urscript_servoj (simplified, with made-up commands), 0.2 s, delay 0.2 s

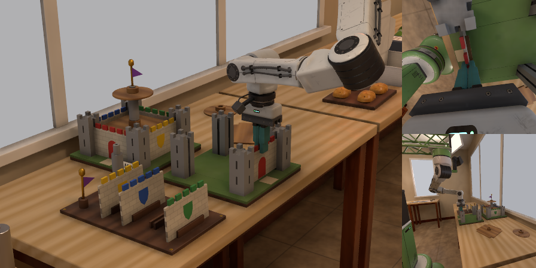R joints -121 72 119 129 -57 -80 75, 479 197 108, 0 0 -100, 100 -1 0, 5. Torso joints 558. Base. Camera -371 1609 771, 56 -75 -35, -81 -59 -2
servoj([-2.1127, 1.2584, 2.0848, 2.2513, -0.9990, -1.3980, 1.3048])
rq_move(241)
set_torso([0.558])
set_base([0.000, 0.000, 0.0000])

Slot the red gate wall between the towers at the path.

servoj([-2.1121, 1.2552, 2.0908, 2.2445, -0.9929, -1.3932, 1.3070])
rq_move(195)
set_base([0.000, 0.000, 0.0002])
